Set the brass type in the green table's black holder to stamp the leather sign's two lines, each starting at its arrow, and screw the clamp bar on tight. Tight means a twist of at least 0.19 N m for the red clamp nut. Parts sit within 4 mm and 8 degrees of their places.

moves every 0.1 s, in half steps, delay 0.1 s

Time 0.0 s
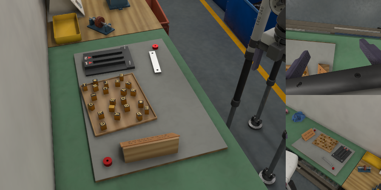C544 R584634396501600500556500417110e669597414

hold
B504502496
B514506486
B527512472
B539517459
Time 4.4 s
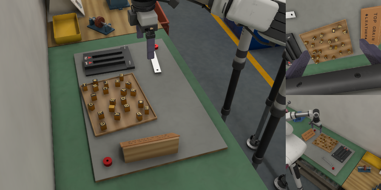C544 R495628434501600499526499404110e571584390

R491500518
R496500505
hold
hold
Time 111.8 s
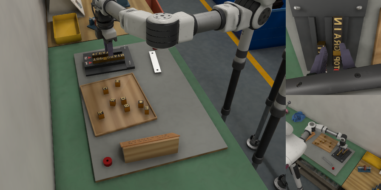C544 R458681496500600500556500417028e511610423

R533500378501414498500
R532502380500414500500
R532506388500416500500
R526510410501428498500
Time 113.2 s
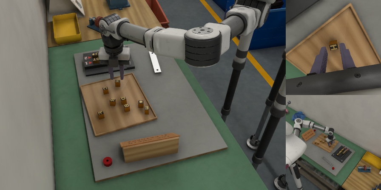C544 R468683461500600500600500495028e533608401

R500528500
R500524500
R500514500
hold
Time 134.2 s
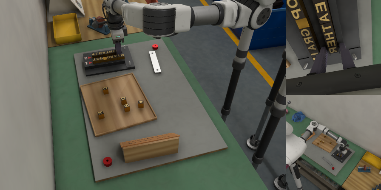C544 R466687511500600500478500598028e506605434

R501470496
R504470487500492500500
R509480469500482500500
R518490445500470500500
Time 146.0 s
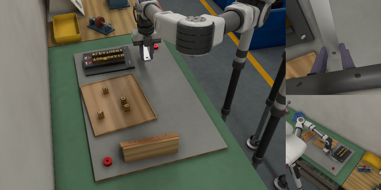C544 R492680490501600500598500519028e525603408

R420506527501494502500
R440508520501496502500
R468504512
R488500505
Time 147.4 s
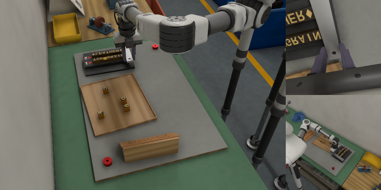C544 R478686494500600500598500522028e517607415

R500514500
R500516500
R500514500
R500512500
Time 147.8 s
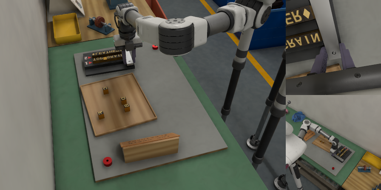C544 R478690494500600500598500522028e517609415

hold
hold
hold
R500500500500498500510
hold
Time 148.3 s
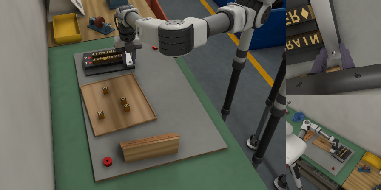C544 R478691494500600500597500522028e517610416

hold
R500500500500500500500
hold
hold
R500496500
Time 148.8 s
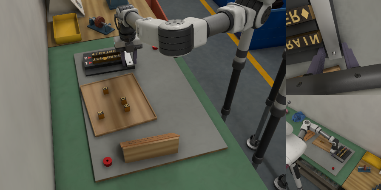C544 R478691494500600500597500522038e517610416

R500490500
R500478500
R500462500
R500458494500498500500
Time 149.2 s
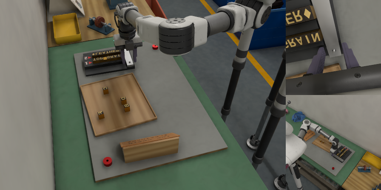C544 R478686494500600500597500523038e517607415

R497466482500492500500
R495480459500482500500
R491492429500472500500
R488500403501464498500
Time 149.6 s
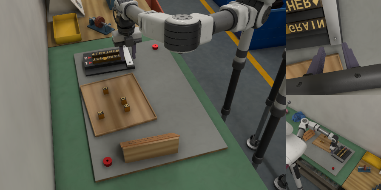C544 R477681485500600500594500534038e523604410

R485502385501460498500
R485500377500460500500
R484500373500460500500
R484500373500460500500
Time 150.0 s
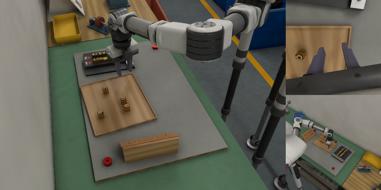C544 R474681460500600501580500561038e537603398

R484500373500458500500
R484500373498458499500e554504470
R484500373498460499500e546506476
R484500373500460500500e541504480
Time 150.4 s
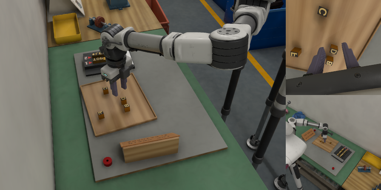C544 R471681432500600500557499582038e549604391

R484500373499460502500e532508484
R484500373498460501500
R484500373498460499500
R484500373500458500500
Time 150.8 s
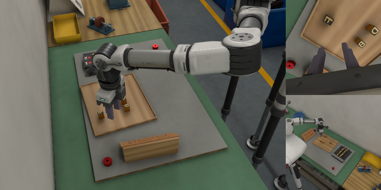C544 R468681405500600500530500595038e555606388

R484502375500458500500
R484508379500460500500
R486518390498462501500
R488526409498466501500
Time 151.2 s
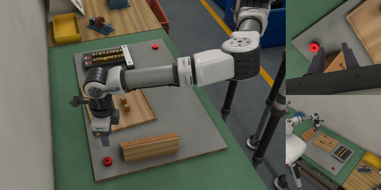C544 R465683379500600501500499600038e553610388

R491526437498474501500
R493518465500486500500
R496508486500494500500
hold
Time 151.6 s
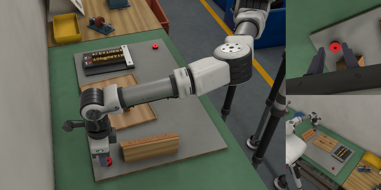C544 R464687370500600501487499599038e550613389

hold
hold
hold
R503506503500506500500
R509514505500512500500
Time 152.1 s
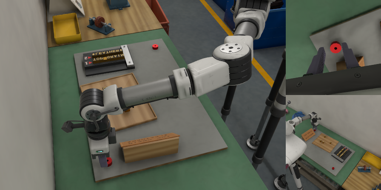C544 R464687370500600500487500599038e551613389

R511520505500514500500
R509524507500512500497
R503522503
R500518500500502500500
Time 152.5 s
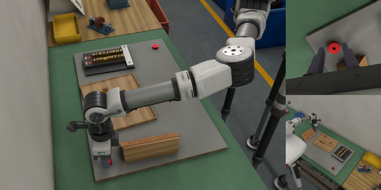C544 R466692371500600500496500600038e552615388

R500510500
hold
hold
R500500500500500500466
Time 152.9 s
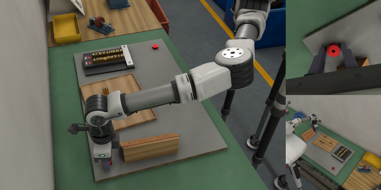C544 R466693371500600500497500600035e552616388

hold
hold
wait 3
R500492500
R500478500
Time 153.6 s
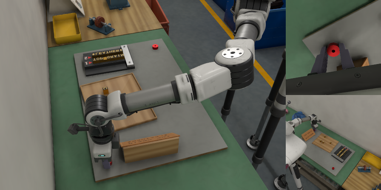C544 R466693371500600500497500600026e552616388

R500456500
R501436504
R501426517500492500500
R503428532500484500500
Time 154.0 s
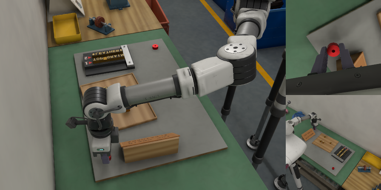C544 R466683372500600500496500600026e554609388

R508438560500472500500
R511452586500462500500
R511472607502458499500
R512490618502456499500
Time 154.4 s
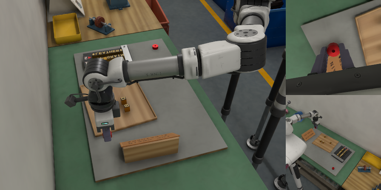C544 R467670386499600499473500596026e557600389

R513500622502454499500
R515502623502454499500
R515500623500454500500
R514502625500454500500
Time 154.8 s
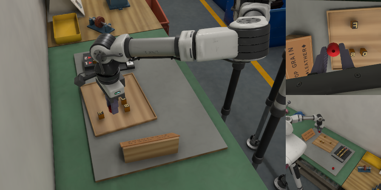C544 R470670412500600500443500582026e555593391

R513500624502454499500
R513500622502454499500e465508513
R515500623502454501500e458516515
R515502623500454500500
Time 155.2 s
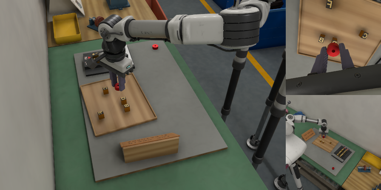C544 R473670439500600500419500559026e548592395

R513500622501454498500
R513504622502454499500e438514534
R513514622502454501500e433528537
R514526620500454500500e430516549
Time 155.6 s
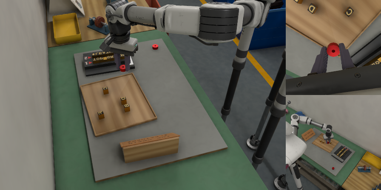C544 R476671465500600500404500528026e534593403

R513538614501454498500
R511546599502458501500
R508542573502466501500
R505530547500476500500
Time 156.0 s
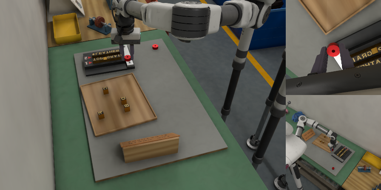C544 R478679488500600500400500497026e521595415

R502516523500486500500
hold
R500502500
hold
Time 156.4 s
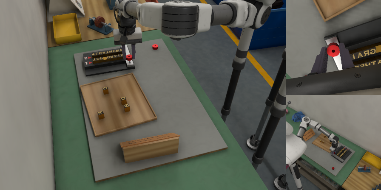C544 R478682493500600500401500488026e519596417

R500500500
hold
R500500500
R500506500500498500500
R500514500500496500500
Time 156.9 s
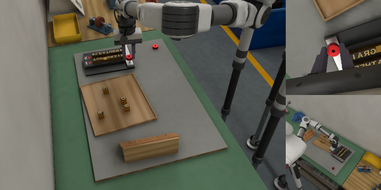C544 R478683493500600500401500488026e519596417

R500514500
R500510500
R500508500
R500508500
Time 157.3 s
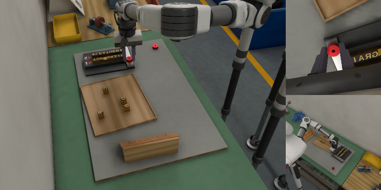C544 R479685493500600500401500487026e518598417

R500508500
R500508500
hold
hold
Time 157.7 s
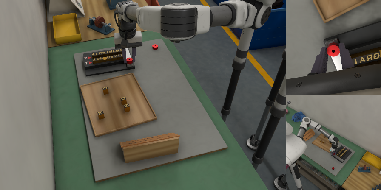C544 R479686493500600500401500487026e518598417

R500504500500550500500
R500500500500598500500
R500500500500618500500
R500500500500620500500
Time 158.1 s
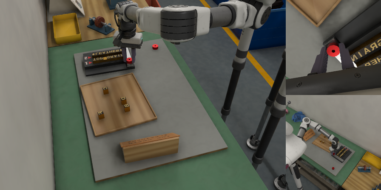C544 R479686493500600500409500542026e518600416

R500500500500620500500
R500500500499620502500
R500500500499620502500
R500500500499620502500
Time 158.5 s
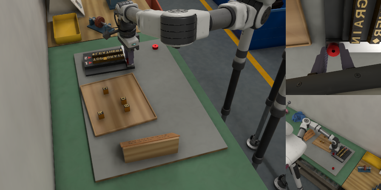C544 R479686493500600500476500597026e518602416

R500500500499620502500
R501500498499620502500
R501500498499620502500
R501500498499620502500
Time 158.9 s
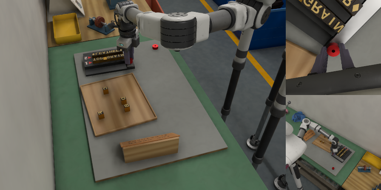C544 R479686493500600500560500580026e518604415

R501500498500620500500
R501500498499622502500
R501500498499620502500
R501500498499620502500
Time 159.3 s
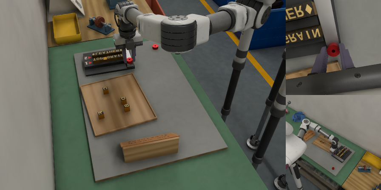C544 R479686493500600500600500503026e518606414

R499500498499620502500
R499500498499620502500
R498500499499620502500
R498500499499620504500
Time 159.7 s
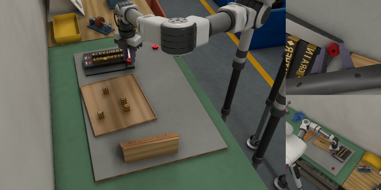C544 R479686493501600500565499424026e518608414

R499500498501620504500
R499500498501620502500
R499496498499620502500
R498494499501620502500
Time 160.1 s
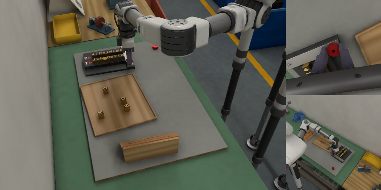C544 R479686493501600500483500402026e518609414

R498494499501620502500
R500494500501612502500
R500494500501572502500
hold
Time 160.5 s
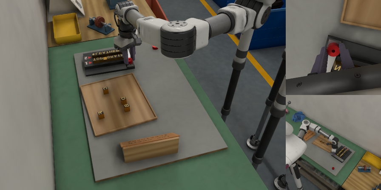C544 R479686493500600500420500439026e518610414

hold
hold
R500496500500500500510
R500500500500492500500
R500500500500452500500
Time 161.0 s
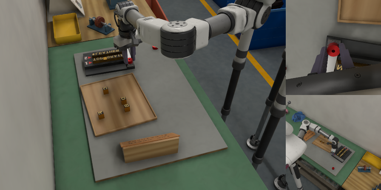C544 R479686493500600500421500439035e518610414

R500500500500406500500
R500502500500384500500e501502498
R500502500502382501500
R500500500502382499500
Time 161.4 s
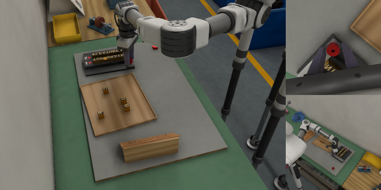C544 R479686493500600500485500401036e518610414

R500500500501380498500
R500500500501380498500
R500500500500380500500
R501500498500380500500
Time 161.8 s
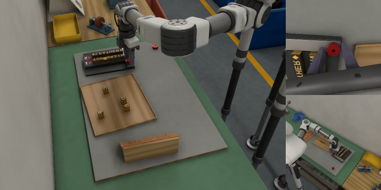C544 R479686493500600500567500426036e518608414

R500500500501380498500
R500500500501380498500
R500500500500380500500
R500500500500382500500e500500500
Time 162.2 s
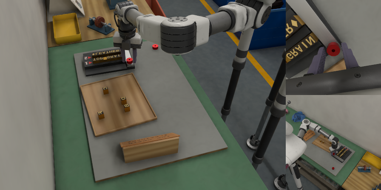C544 R479686492500600500600500506036e518606415

R500500500500382500500
R500500500502380501500
R500500500502380501500
R500500500501380498500
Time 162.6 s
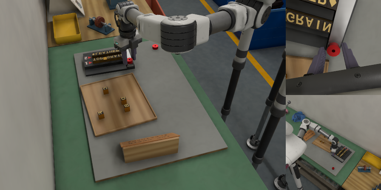C544 R479686493500600500559500581036e518606414

R500500500501380498500
R500500500501380498500
R500500500500380500500
R500500500500380500500
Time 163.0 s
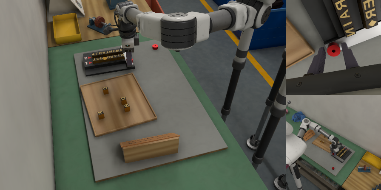C544 R479687493500600500474500597036e518603415

R500500500500382500500
R500500500501382498500
R500500500501380498496e499494504
R500500500501380498500
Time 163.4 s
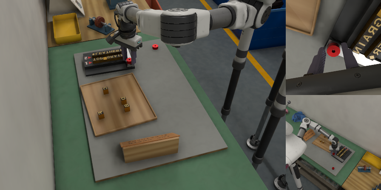C544 R479687492500600500409500542036e518601416

R500500500500388500464
R500498500500430500500
R499498502500474500500
R499500502
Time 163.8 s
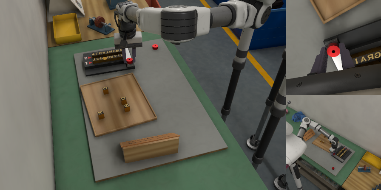C544 R479687492500600500401500489026e518599417

R499500502500508500500
R499500502500550500500
R499500502500594500500
R499500502500618500500
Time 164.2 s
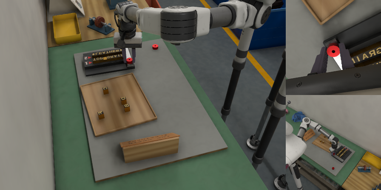C544 R479687492500600500403500523026e518600416

R500500500499622502500
R500500500499622502500
R502500501500620500500
R502500501500620500500
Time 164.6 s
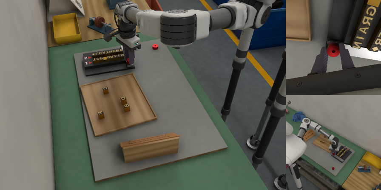C544 R478687493500600500457500590026e518603416

R502500501500620500500
R502500501500620500500
R502500499499620502500
R502500499499620502500
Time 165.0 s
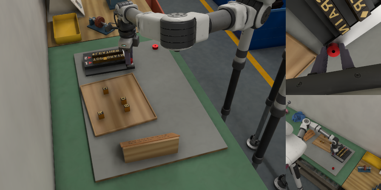C544 R478687493500600500543500590026e518605415

R501500498499620502500
R501500498500620500500
R501500498499620502500
R501500498499620502500
